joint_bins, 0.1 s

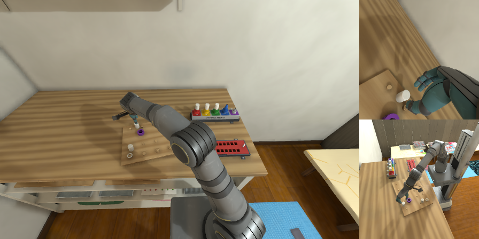R joints -40 37 4 69 -24 42 36, 520 377 76, 0 -1 -100, 94 33 -1, 31, tips 13 18 104, 20 61 105, 5 61 106. Torso joints 449. Base. Camera 20 158 583, 70 -2 -72, -3 -100 0

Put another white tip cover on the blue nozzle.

129 128 129 128 129 127 127 98 128 128 128 128 128 128 128 128 128 128 128 128 128
